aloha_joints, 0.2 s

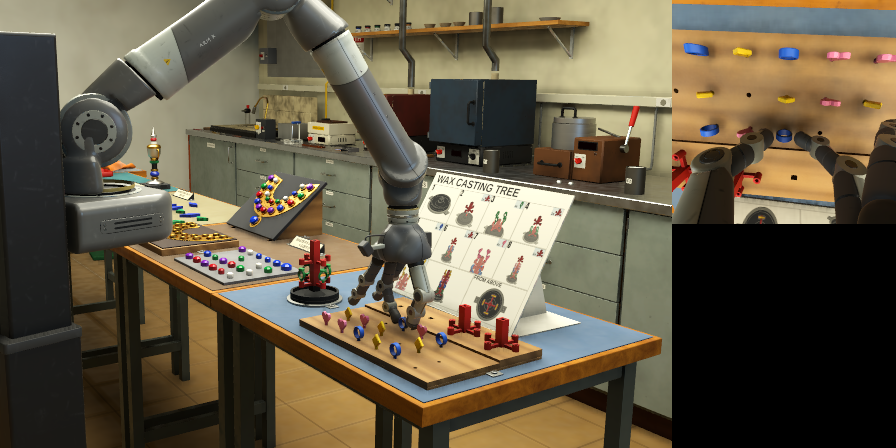R joints 29 46 -5 103 -7 35 -121, 509 -312 33, -1 -5 -100, 21 98 -5, 27, tips 0 -26 176, 30 122 159, 0 24 178, -30 123 159. Torso joints 832. Base. Camera -616 -1223 480, 71 68 -19, 70 -72 1
[0.505, 0.800, -0.095, 1.800, -0.124, 0.610, -2.116, 0.18, 0.000, -0.026, 0.176, 0.030, 0.122, 0.159, 0.000, 0.024, 0.178, -0.030, 0.123, 0.159, 0.832, 0.000, 0.000, 0.000]

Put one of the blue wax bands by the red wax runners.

[0.507, 0.813, -0.093, 1.798, -0.120, 0.596, -2.111, 0.18, 0.000, -0.026, 0.176, 0.030, 0.125, 0.156, 0.000, 0.024, 0.178, -0.030, 0.125, 0.157, 0.832, 0.000, 0.000, 0.000]
